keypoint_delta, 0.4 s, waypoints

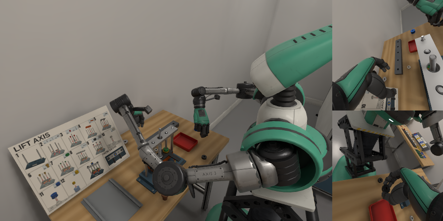R 204 620 803, 1 100 1, 11 1 -99, 19, tips 15 30 124, 24 63 125, 6 64 125, -10 43 56, -22 42 51. L -129 535 718, 1 100 0, -21 1 -98, 61, tips 15 -9 124, 24 -84 126, 7 -85 126, -10 -40 66, -21 -39 59. Base. Camera 1498, 1 51 86, 100 -1 0

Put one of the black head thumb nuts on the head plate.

R395396454501500486498500515t503526490i498487496m499487495r500499500l501500500 L500500500501500504499500495t500500500i500500500m500500500r500500500l500500500 B500500500
